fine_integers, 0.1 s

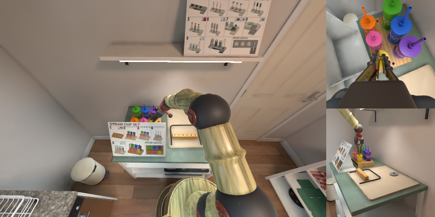R 607 279 170, 16 44 -88, 94 -33 0, 6. Base. Camera 56 194 916, 67 0 -74, 1 -100 0
60719,27858,17016,-22877,-16196,-5714,625,0,0,0

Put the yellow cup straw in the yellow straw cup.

60761,27847,16919,-22880,-16184,-5698,2242,11,21,-1
